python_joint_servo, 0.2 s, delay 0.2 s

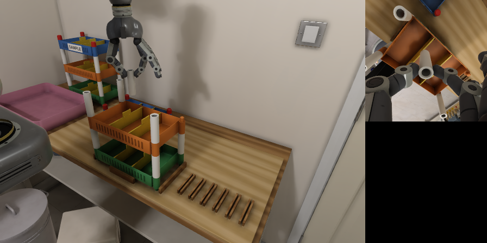R joints 35 8 37 116 -26 66 38, 507 -9 1170, 4 -3 -100, 64 -77 5, 19, tips 0 -23 176, 30 97 176, 0 19 177, -30 95 176. Torso joints 856. Camera -60 -571 1422, 74 45 -50, 53 -85 3
arm.servo_j([0.613, 0.140, 0.654, 2.017, -0.453, 1.153, 0.669])
arm.gripper.move(0.019)
arm.move_thumb(0.000, -0.023, 0.176)
arm.move_index(0.030, 0.097, 0.176)
arm.move_middle(0.000, 0.019, 0.177)
arm.move_ring(-0.030, 0.095, 0.176)
torso.move(0.856)

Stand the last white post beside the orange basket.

arm.servo_j([0.707, 0.205, 0.557, 1.925, -0.485, 1.182, 0.473])
arm.gripper.move(0.004)
arm.move_thumb(0.000, -0.015, 0.173)
arm.move_middle(0.000, 0.006, 0.172)
